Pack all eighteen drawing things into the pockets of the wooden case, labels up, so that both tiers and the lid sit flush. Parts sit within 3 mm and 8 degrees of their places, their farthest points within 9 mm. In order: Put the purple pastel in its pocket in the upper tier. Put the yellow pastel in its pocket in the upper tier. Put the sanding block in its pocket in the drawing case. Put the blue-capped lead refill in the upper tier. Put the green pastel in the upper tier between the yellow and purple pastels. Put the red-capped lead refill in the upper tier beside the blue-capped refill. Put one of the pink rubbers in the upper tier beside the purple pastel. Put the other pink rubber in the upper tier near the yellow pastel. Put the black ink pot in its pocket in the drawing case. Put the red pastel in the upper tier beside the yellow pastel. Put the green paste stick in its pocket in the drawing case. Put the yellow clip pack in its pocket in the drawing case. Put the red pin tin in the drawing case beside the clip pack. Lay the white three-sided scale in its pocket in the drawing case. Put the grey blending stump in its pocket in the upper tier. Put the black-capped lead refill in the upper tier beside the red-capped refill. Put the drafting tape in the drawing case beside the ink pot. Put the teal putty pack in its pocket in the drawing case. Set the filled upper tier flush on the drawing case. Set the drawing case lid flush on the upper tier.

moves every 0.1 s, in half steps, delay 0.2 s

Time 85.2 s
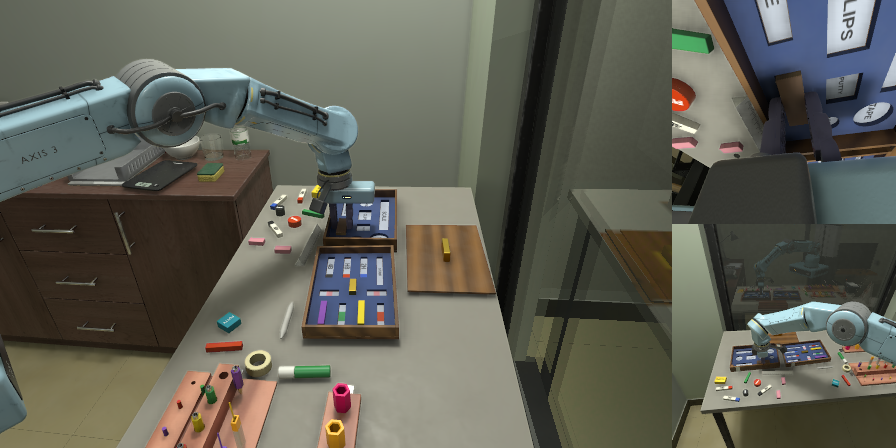C530 R492617452500600501599500488019e437537400

R500500500500500500505
hold
hold
R500492500
R498478501
R491462509499502498500
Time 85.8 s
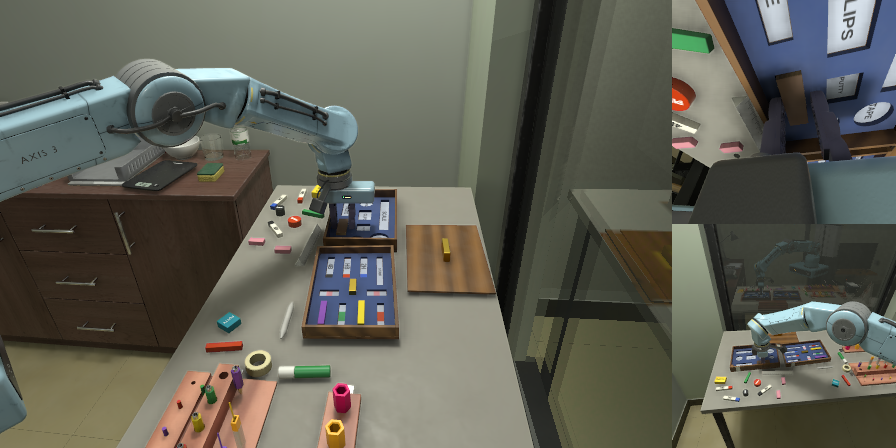C530 R492617452500600501599500488024e437537400

R479450521499504498500
R460456538500508500500
R441474558500514500500
R427494571500518500494
R425498576500518500500
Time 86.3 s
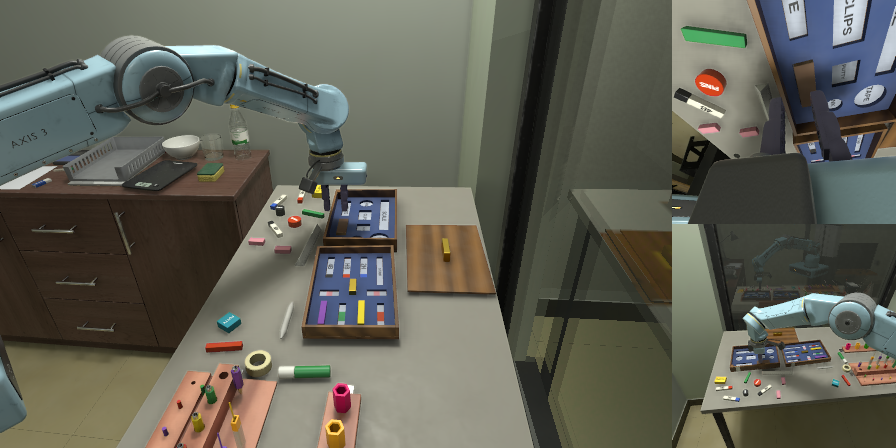C530 R489608455501600500599499485024e433528402

R425500576500518500500
R424502575500518500500
R427502571500518500500
R435506563500514500500
R450510549500510500500
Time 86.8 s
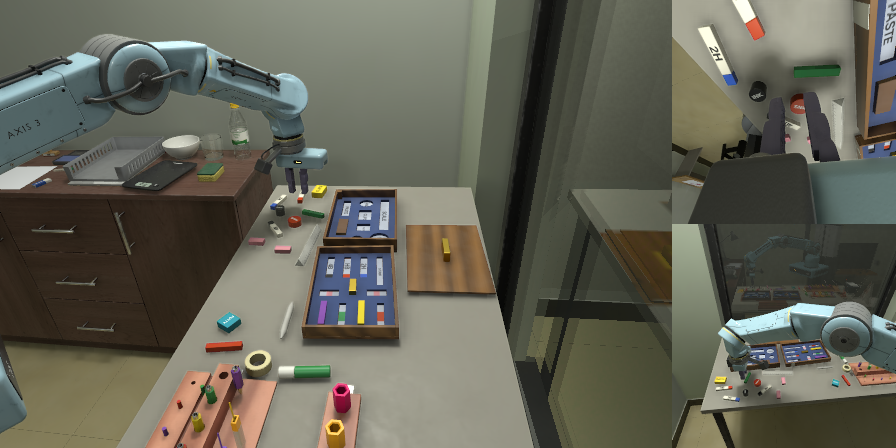C530 R467606476501600500595499468018e421530414

R471516529
R487516515
R494508507
hold
hold
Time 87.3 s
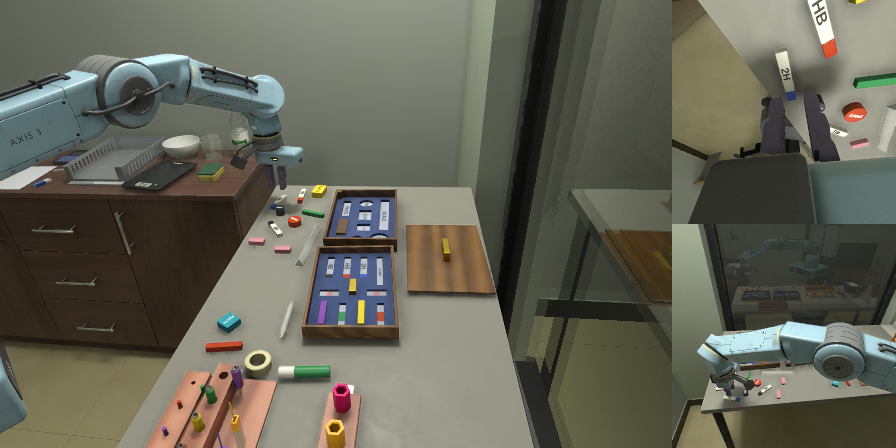C530 R456609488501600500592499460018e413537421

hold
R502520499501500502500
R503540501
R501546502
R499534503
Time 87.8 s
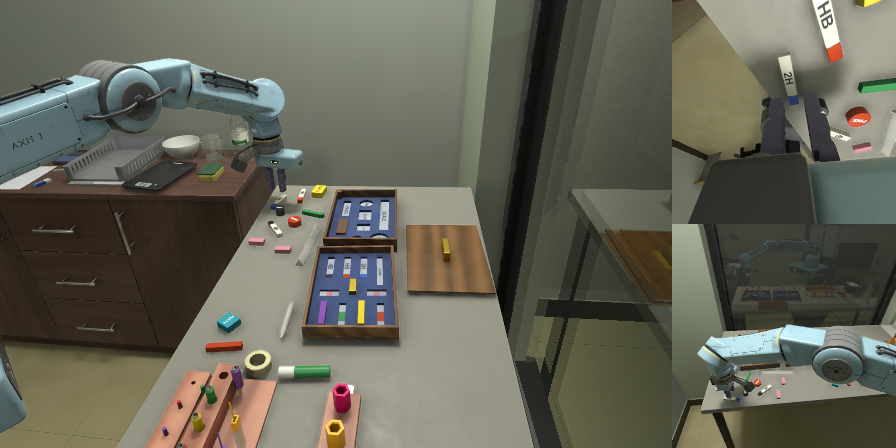C530 R456612488500600500592500460018e413539421

R498520501
R500508500
hold
R500500500500502500491
hold
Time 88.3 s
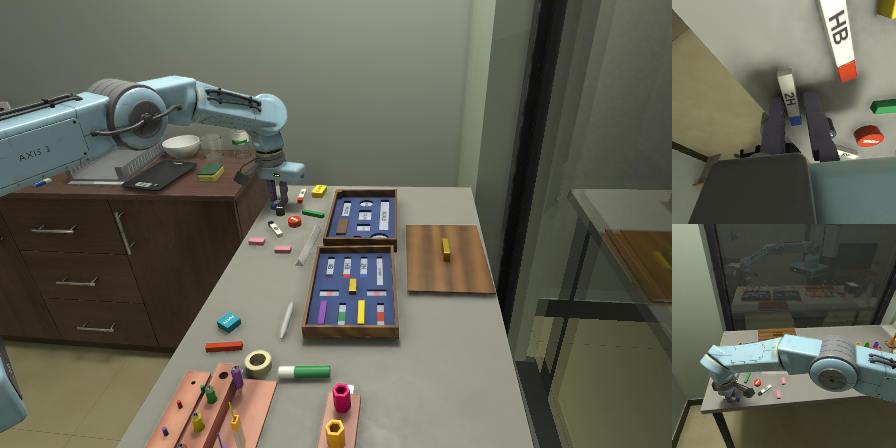C530 R456619488500600500592500460018e414546422

hold
hold
R500500500500498500497
R500500500500498500497
R500498500500500500497
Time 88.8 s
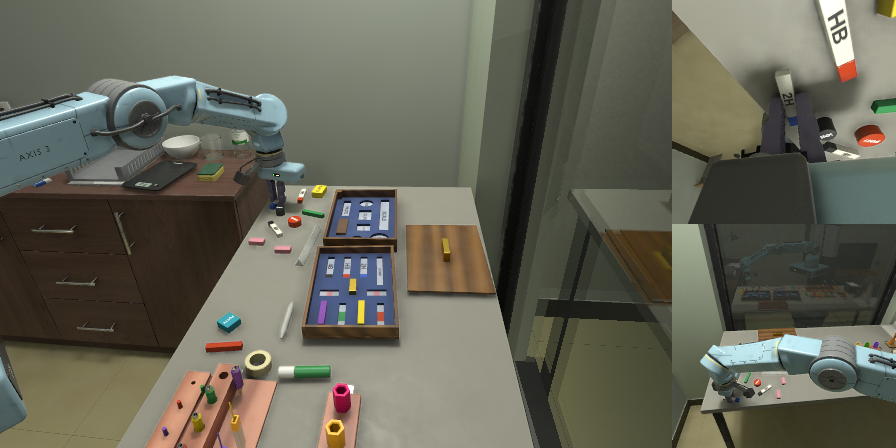C530 R456619488500600500591500460011e414546422

R501486497500500500497
R504470494500500500497
R514456478500498500500
R526454457500494500500
R542466434500490500500
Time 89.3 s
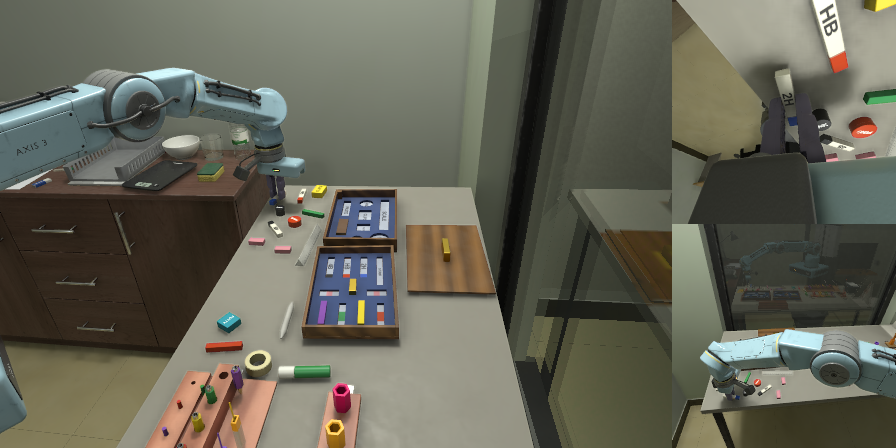C530 R456614487500600500592500460011e414542421

R554482416500488500500
R557492410501488502500
R557496410501488502500
R557500408500488500500
R556502410500488500500
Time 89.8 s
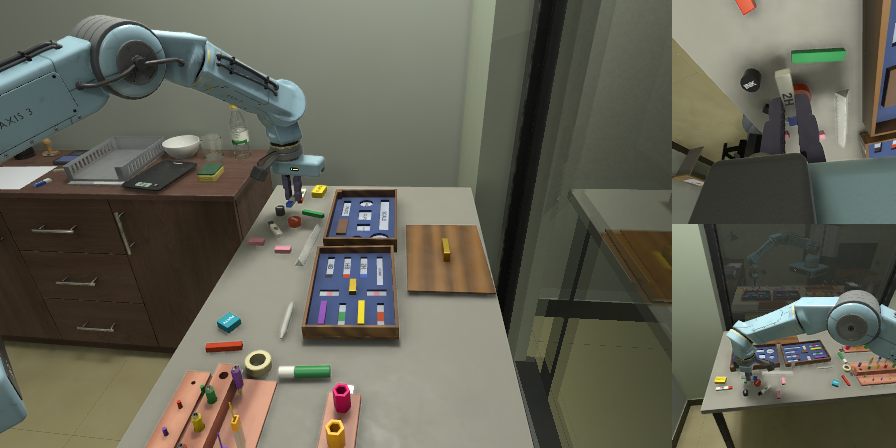C530 R469608467500600501595501470011e423523411

R556500410500488500500
R557500410500488500500
R558500407500488500500
R557500410500488500500
R556502410500488500500
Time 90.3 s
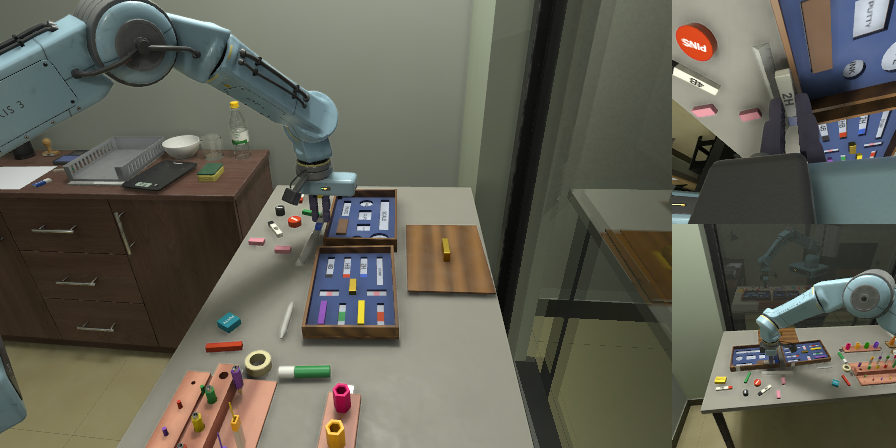C530 R485608442500600501598500481011e434515395

R556502412500490500500
R551508419500490500500
R541514432500492500500
R525522460
R512528483
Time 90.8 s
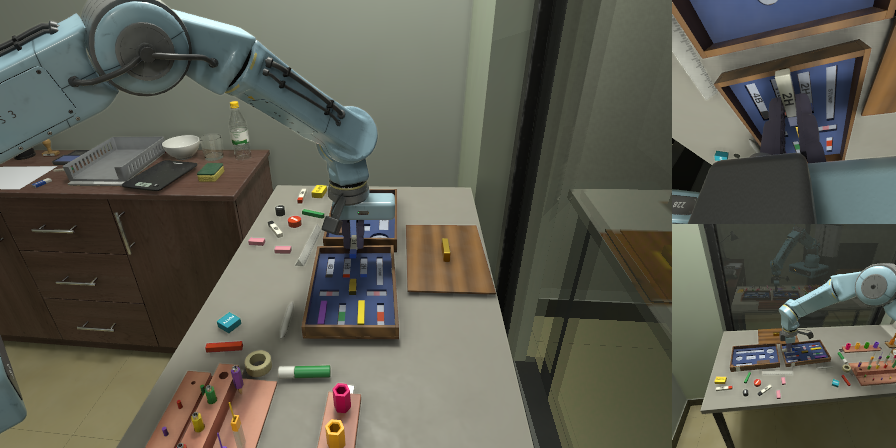C530 R500610418500600501600500491011e443515380

R503518497
hold
hold
hold
R501504502497498499500
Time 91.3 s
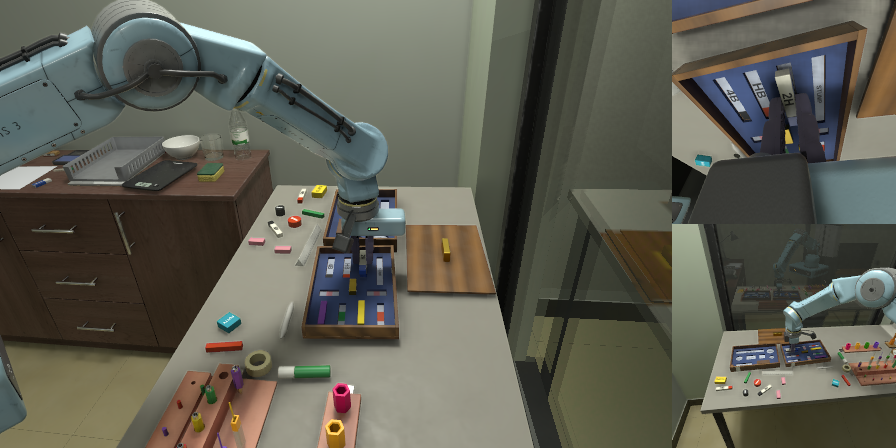C530 R502614414500600501600500492011e446518377

R503506501497496499500
R501510502
R500508500
R500508500
R500506500
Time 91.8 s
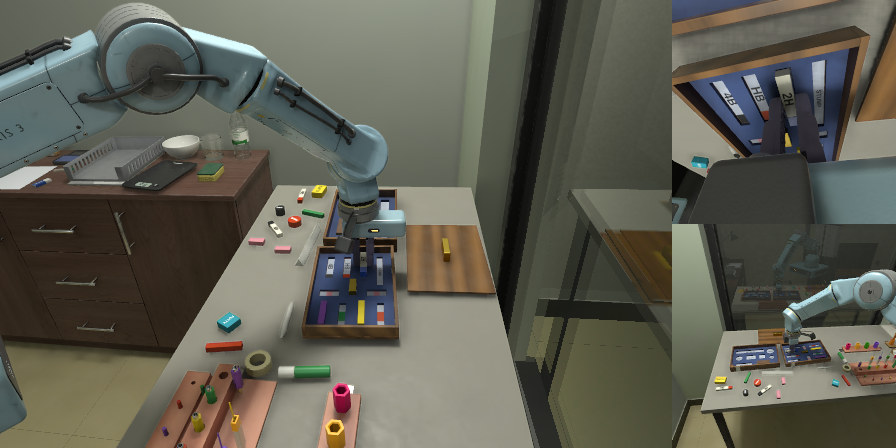C530 R503615414500600500600500494011e446519377

hold
hold
R500500500
hold
R500500500500500500505
hold
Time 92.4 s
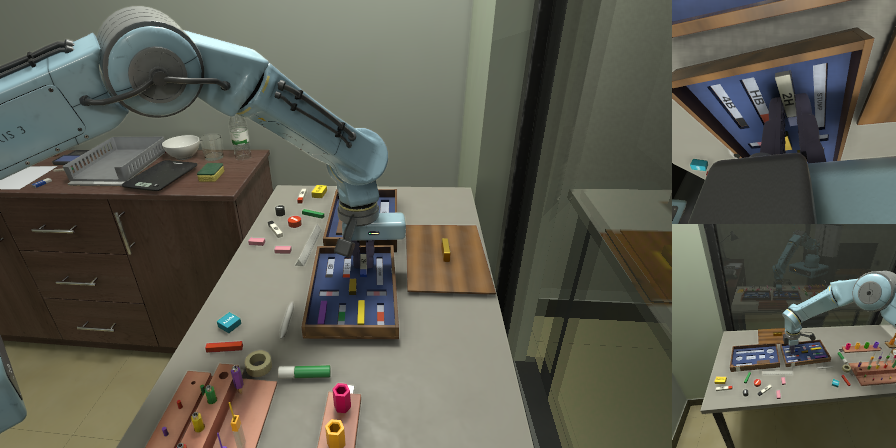C530 R503616414500600500600500494011e446520378

hold
hold
R500498500
R498486501500498500500
R494474507500496500500
R488468526500484500500
